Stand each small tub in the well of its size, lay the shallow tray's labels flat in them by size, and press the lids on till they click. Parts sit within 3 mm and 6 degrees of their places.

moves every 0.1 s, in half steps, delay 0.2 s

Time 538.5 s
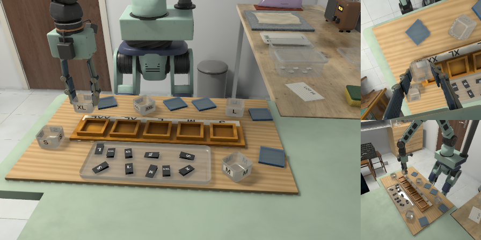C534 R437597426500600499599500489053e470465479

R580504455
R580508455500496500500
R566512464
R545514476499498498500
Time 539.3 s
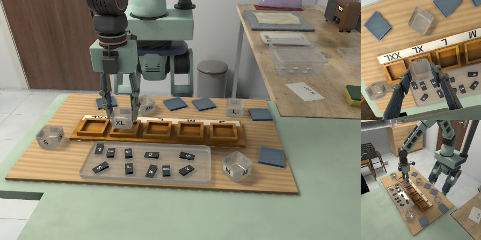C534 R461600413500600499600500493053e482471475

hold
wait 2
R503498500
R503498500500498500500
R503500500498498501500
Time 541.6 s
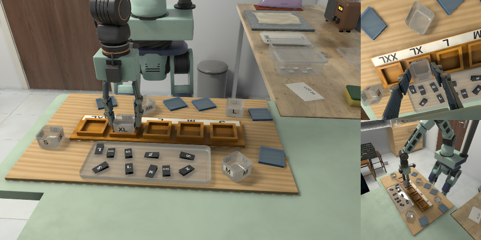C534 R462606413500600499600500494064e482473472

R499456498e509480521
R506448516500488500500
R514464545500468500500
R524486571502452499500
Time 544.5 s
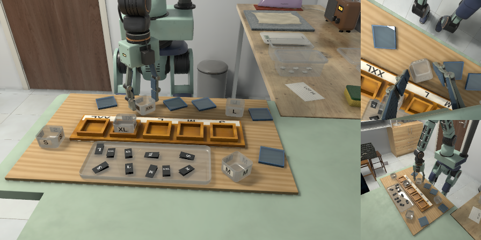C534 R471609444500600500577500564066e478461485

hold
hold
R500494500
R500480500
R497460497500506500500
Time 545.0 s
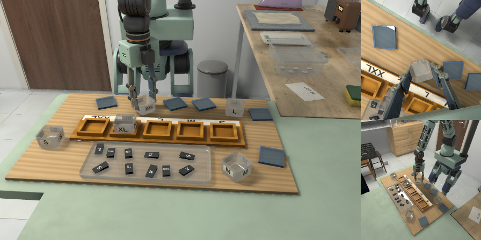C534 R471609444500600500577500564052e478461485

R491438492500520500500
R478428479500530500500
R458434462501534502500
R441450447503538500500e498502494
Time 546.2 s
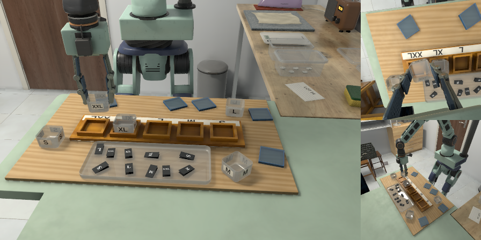C534 R443593418500600501600500505052e472467478

R499514498
hold
hold
R503508500499502498500
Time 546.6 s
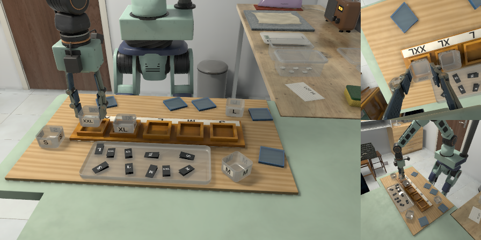C534 R439600415499600500600501493052e471472472

R503516500
R500522500
R498524501
R500518500
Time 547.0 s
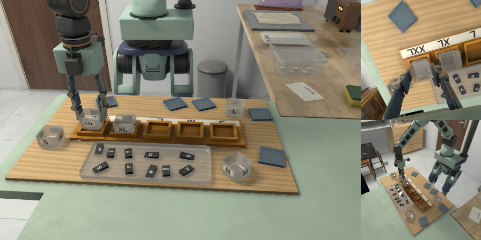C534 R440603415500600499600500492052e471473471

R500510500
hold
hold
R500502500500500500514
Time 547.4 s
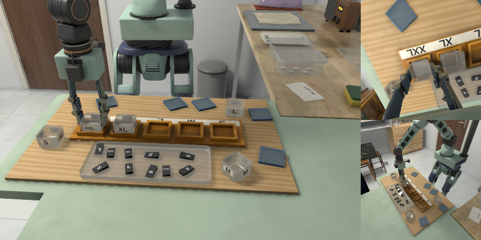C534 R440606415500600499600500492052e470474470

hold
hold
hold
R500494500
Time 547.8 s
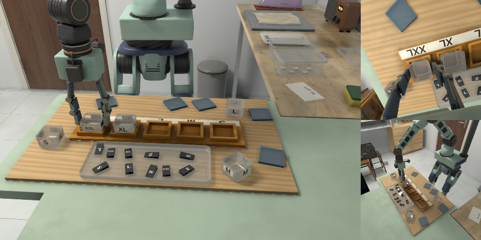C534 R439606415500600499600500492067e470474470

R500470500
R496448498
R476454489
R449476479
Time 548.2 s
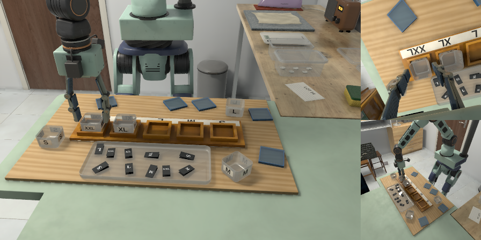C534 R439602415500600499600500492067e470473471

R432494471502502499500e472526479
R425500468500504500500
R422506468
R426510470500502500500
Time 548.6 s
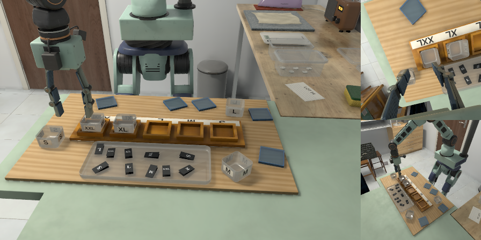C534 R428597410500600499600500491067e467474471

R445518478500502500500
R471522487
R491514495
hold
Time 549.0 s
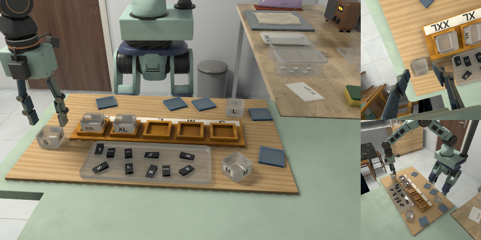C534 R415600404501600500599499489067e458482465

R500500500
hold
R500502500500500500506
R500518500
R500534500
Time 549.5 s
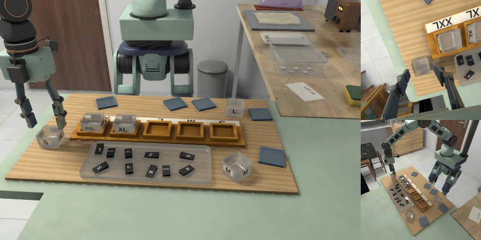C534 R414601404500600499599500489067e457483464

R500536500
R500526500
R501516502
R500508500
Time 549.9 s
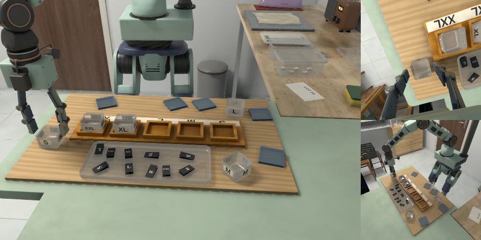C534 R414607404500600500599500489073e456487462

hold
hold
hold
R500500500500500500475
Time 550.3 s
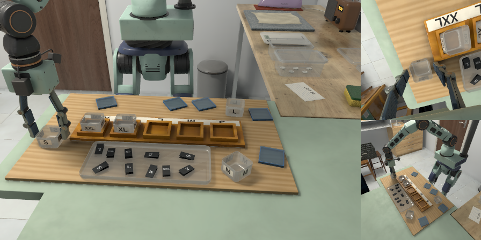C534 R414609404500600500599500489073e456487462

hold
hold
hold
hold
hold
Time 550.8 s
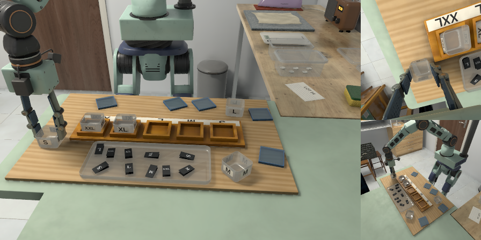C534 R414609404500600500599500489053e456487462

R502492499
R502480499
R506458501
R517436502
R541430503
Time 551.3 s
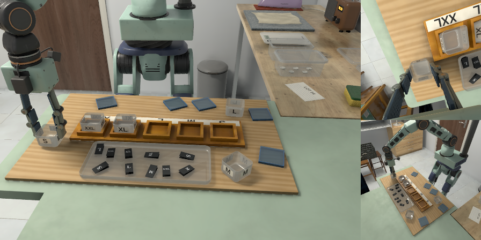C534 R414606404500600499599500489052e457485463

R575440503
R598464503e565464522
R609484501501498502500
R612498501
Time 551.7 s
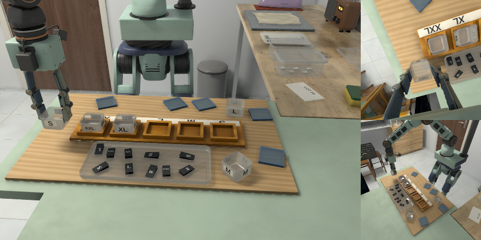C534 R426592404500600499599500489052e467475469

R612502504
R611500502
R612500504
R613500503502498499500
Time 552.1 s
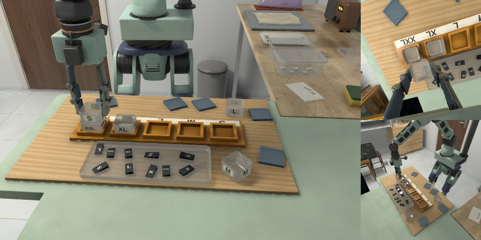C534 R451591405499600499600501490052e480471473

R613500503
R613500503
R612500501e555504514
R611500502e555508514
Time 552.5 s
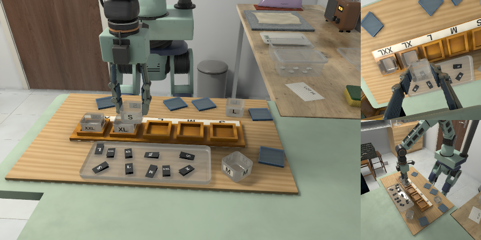C534 R475591406499600500600500491052e491470477

R612500504502498499500
R612500504
R613502503
R612510501
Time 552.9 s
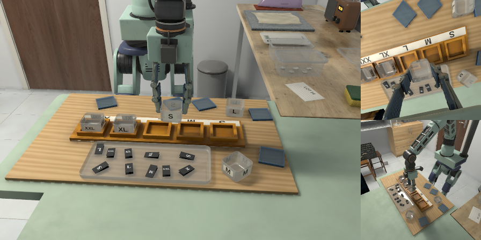C534 R500591407500600500600500492052e502472480

R607526501
R584538501
R548542502
R516530500
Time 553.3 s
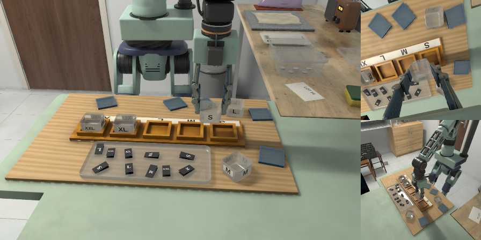C534 R521594408500600501600500492052e510476481

R503514500
hold
R500500500
hold
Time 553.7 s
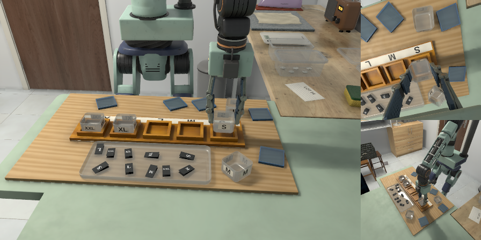C534 R527600408500600500600500492052e513480479

R500504500
R503512500498498501500
R504520502
R503524503
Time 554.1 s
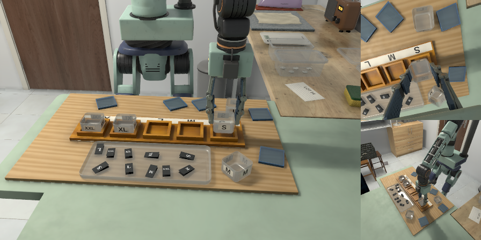C534 R527601408500600500600500492052e513481479

R500522500
R499514498499500498500
R500506500
hold
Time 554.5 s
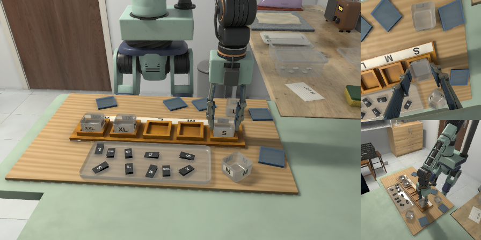C534 R528606408500600499600500493052e514483478

hold
R500502500501502502513
hold
R500502500498500501500
hold
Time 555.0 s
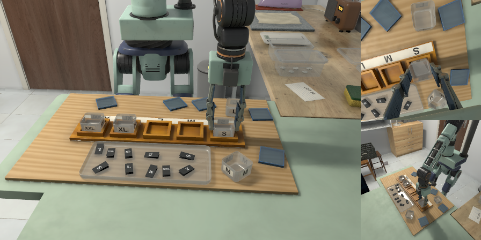C534 R528606409500600499600500492053e514483478

hold
hold
R500484500
R500456500
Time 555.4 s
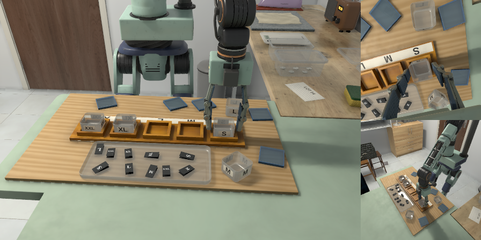C534 R528606409500600499600500492066e514483478

R500448482500490500500e495488507
R503464451502470499500
R506484422503456500500
R505496405501448502500
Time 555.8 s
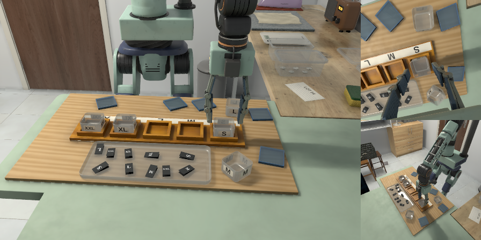C534 R528598406500600499600500498066e513482478

R508504403500444500500
R510508401499444498500
R507514417499452498500
R504522442499464498500
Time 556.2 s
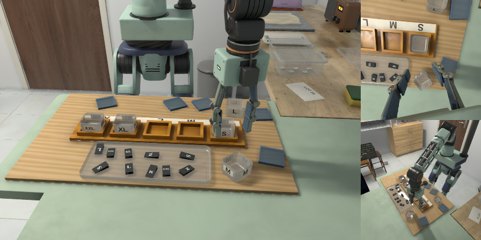C534 R530597386499600500593500537066e508500463

R502522467499476498500
R503512487
R502502496
hold
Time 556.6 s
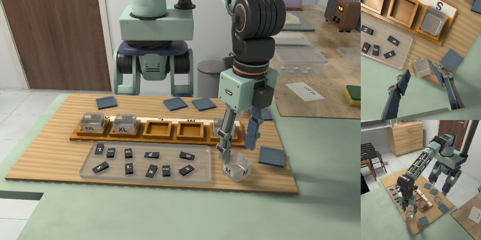C534 R531601375500600501582500558066e505513457

hold
hold
R500520500500500500506
R501536502
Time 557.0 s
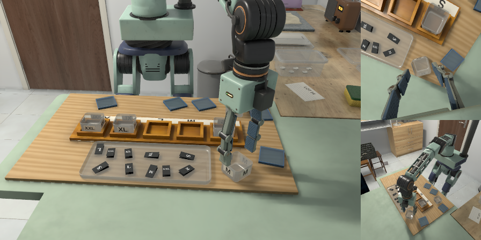C534 R531601375500600500581500558066e505514457

R501538502
R502526499
R500516500
R500508500
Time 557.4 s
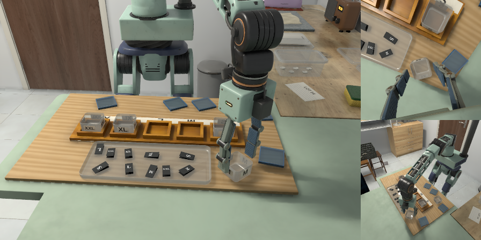C534 R531607375500600500581500558072e505517456

R500504500
hold
hold
hold
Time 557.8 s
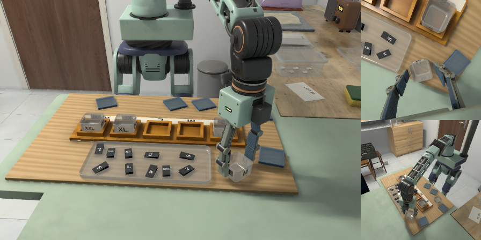C534 R531609375500600500581500558072e505518456

R500500500499500498476
hold
hold
hold
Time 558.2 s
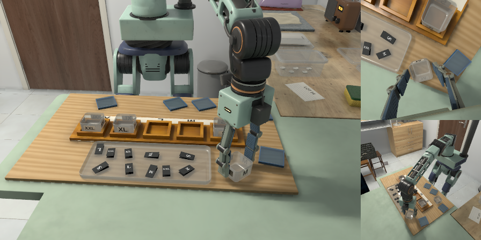C534 R531609375501600499581500558058e505517457

hold
hold
R500496500
R500486500
R498472501500502500500
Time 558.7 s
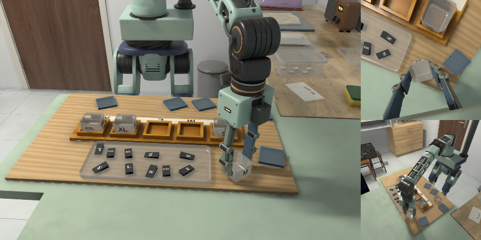C534 R531609375501600499581500558052e505517457

R495452509501512502500
R487438521501522502500
R472440538500530500500
R456454560500536500500e505390550
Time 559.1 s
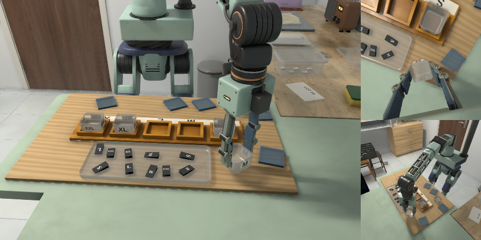C534 R530600377500600499586500551052e505507459

R450472572501536502500
R448486576503534503500
R445498578504534502500
R445506578503536500500
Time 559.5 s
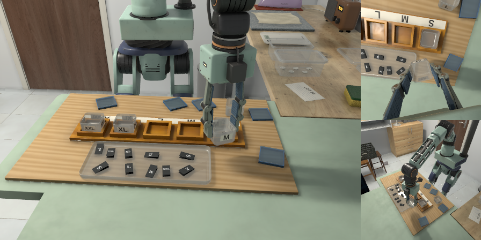C534 R519593391500600499596500527052e505485470

R447518577503536500500
R453528569503534500500
R468536547501526502500
R485532520501516502500
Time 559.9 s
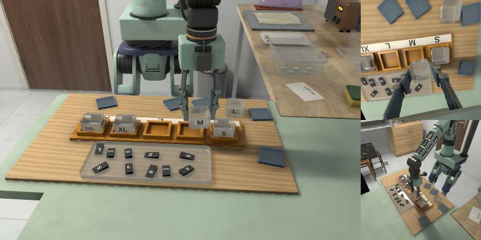C534 R509595406500600499600500504052e503476477

R495520507501510502500
R498508501
R500500500500500500500
hold
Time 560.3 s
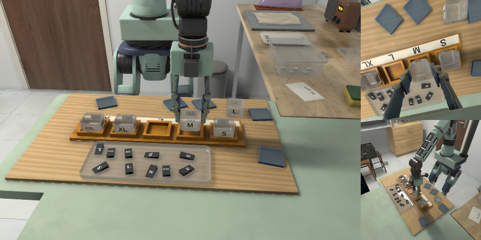C534 R506601410500600500600500492052e503475478

hold
R500508500
R500516500
R502522499
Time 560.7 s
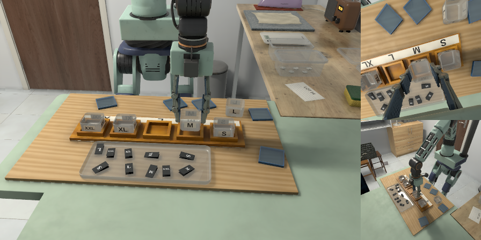C534 R506601410500600500600500492052e504475478

R502522499
R500518500
R500510500
R500504500
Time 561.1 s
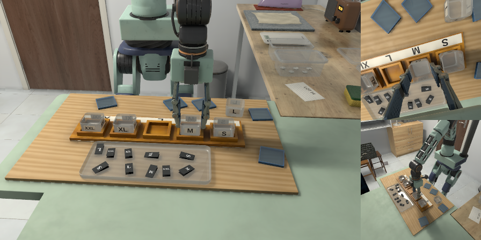C534 R506606410500600500600500492052e504478476

hold
hold
R500500500501500502514
hold
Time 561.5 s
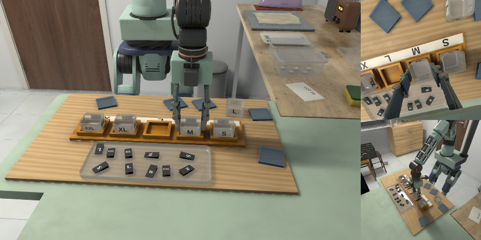C534 R506606410500600500600500492052e504478476

hold
hold
R500484500
R500458500
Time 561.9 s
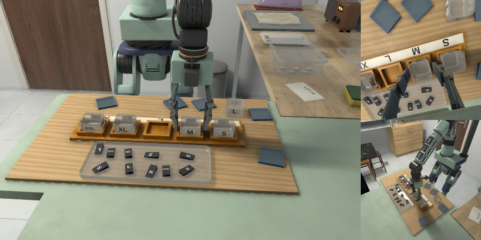C534 R506606410499600500600501492067e504478476

R513448513
R537462532500504500500
R559480550500506500500e530476546
R572492560500508500500e536480548
